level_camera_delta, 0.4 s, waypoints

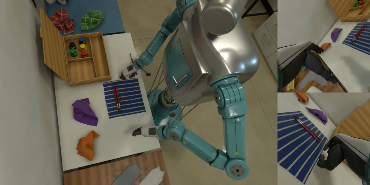R 71 1218 582, -1 100 0, -96 -1 -27, 10, tips 17 29 107, 18 64 107, 6 44 74. L 166 1032 178, 1 100 1, 100 -1 -2, 96, tips 15 12 123, 21 -106 124, 4 -106 125. Base. Camera 1275, 11 92 36, 99 -12 0

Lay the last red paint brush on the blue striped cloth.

R537519626500499499501t500500500i500500500m500500500 L500500500 B500500500
